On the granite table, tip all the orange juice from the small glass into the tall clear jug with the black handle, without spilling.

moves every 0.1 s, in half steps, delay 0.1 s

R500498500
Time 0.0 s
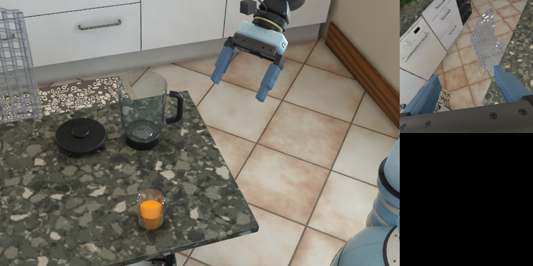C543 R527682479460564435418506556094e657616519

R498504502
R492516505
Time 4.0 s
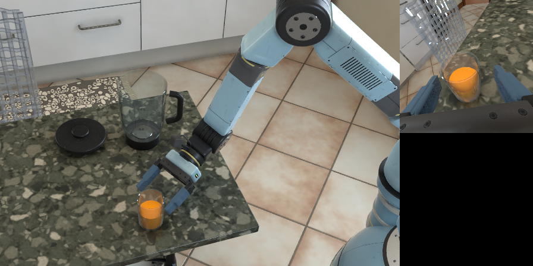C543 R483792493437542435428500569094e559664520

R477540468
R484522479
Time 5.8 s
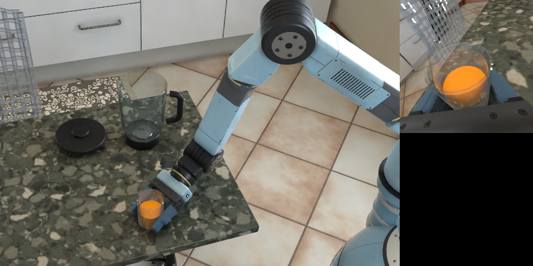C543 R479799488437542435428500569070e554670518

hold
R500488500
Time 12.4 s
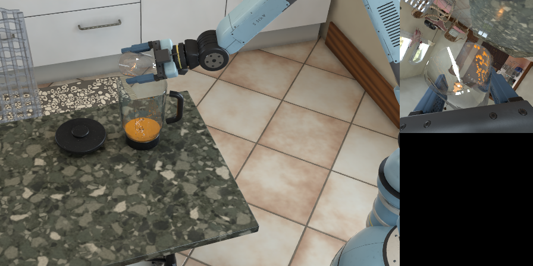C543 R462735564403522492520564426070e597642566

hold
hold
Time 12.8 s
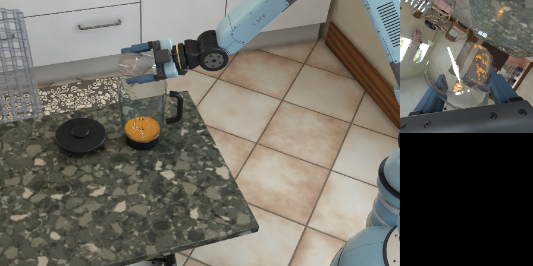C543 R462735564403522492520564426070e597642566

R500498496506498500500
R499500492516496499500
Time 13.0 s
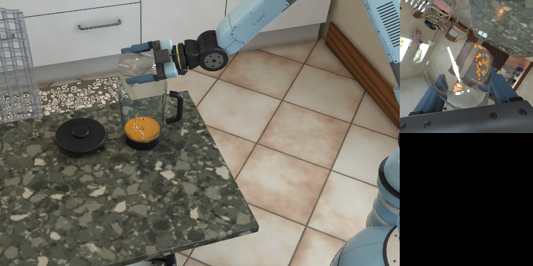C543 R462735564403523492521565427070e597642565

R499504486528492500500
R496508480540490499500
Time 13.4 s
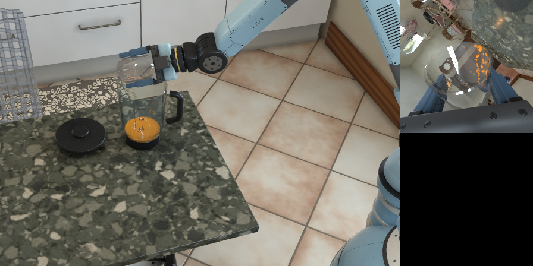C543 R461737560404526492526582449070e594641559

R498508472560484497500
R500506472560482495500
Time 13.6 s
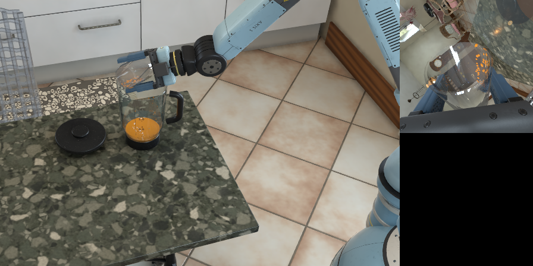C543 R461738557404528492529591471070e592640554

R504504476560482495500
R506502477558480498500
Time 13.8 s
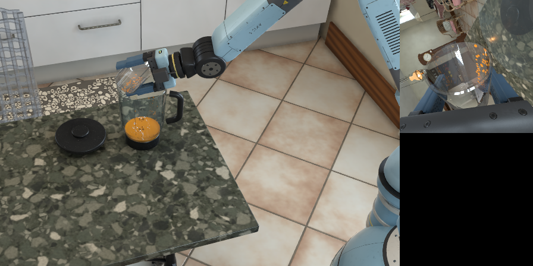C543 R461739554405532492532594494070e592639549

R510500467556478502500
R513500457553474506500
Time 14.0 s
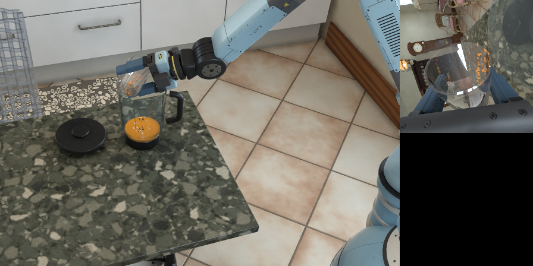C543 R462739551406533491531593517070e591638545

R517502435549468510500e495494460
R522506420547464512500
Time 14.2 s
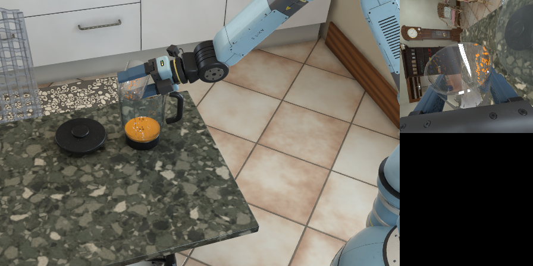C543 R463740545406532486525589537070e591637541

R523512404545462517500
R525520402543460517500
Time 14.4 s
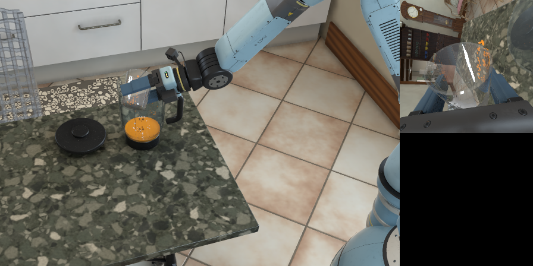C543 R466741535407530479514582555070e590637537

R525532402541458517500
R525540406542458519500
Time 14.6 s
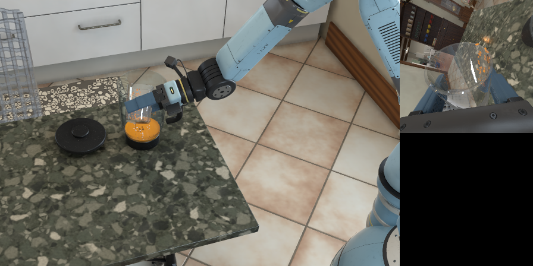C543 R469744524409528469499573569070e588638535

R525552410542458519500
R523556414541458517500e458528473
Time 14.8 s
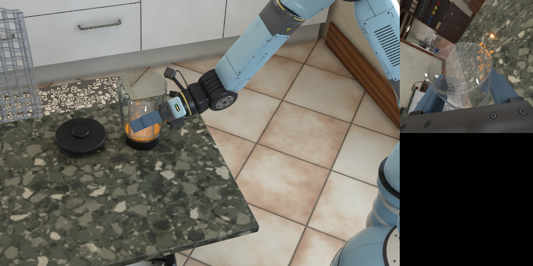C543 R471750514413527460483560578070e583641532

R522564422543458517500
R520572426543458517500
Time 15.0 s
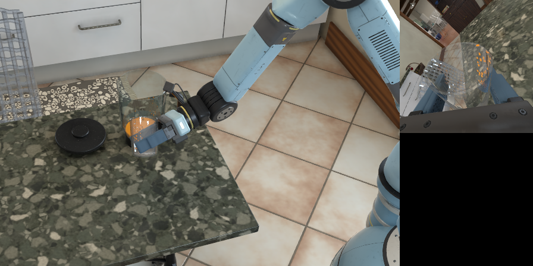C543 R474757505418529451467546583070e579644529

R519580436541458517500
R518584442541460517500
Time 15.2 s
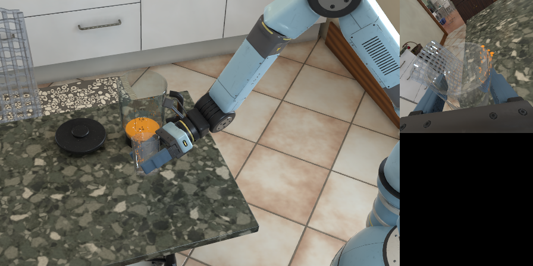C543 R476766498424533443451530582070e573649527

R516588453539462517500
R515588459535466513500e449552468
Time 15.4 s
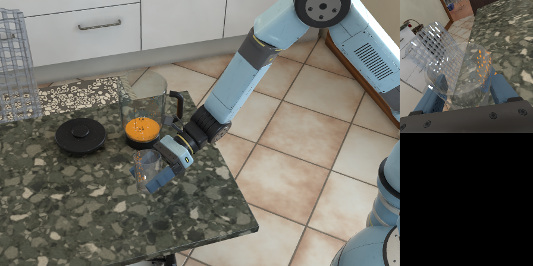C543 R477776493431537438438514578070e567654524

R510584471525476510500
R508574479517486507500
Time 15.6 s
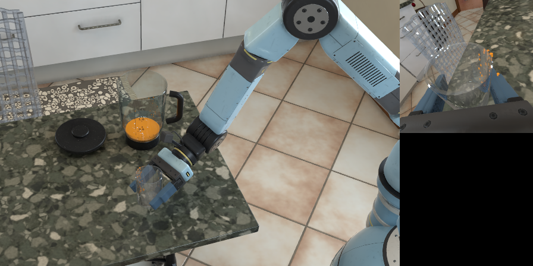C543 R479785489435541435431504572070e562660521

R503562492508494503500
R504546494
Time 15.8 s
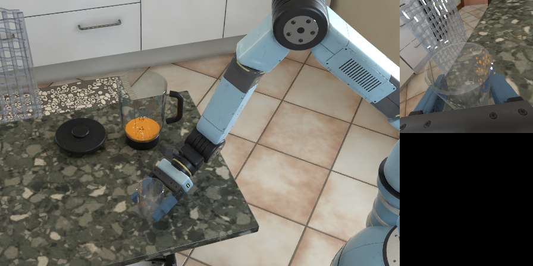C543 R479792488436542435429500570070e558665520

R502534498
R500522500
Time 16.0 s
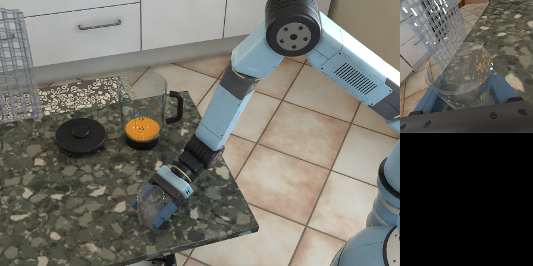C543 R479797488436542435429500570070e556668521

R500514500
R500506500
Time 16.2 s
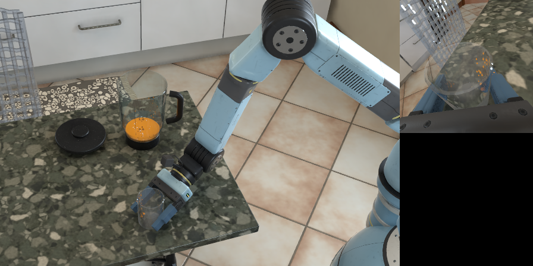C543 R479799488436542435429500570070e555670521

hold
hold
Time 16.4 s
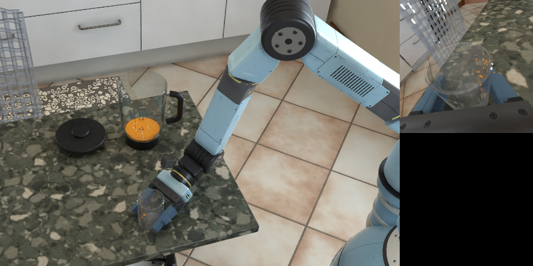C543 R479799488437542435429500570070e555670521

R500498500502498500524
hold
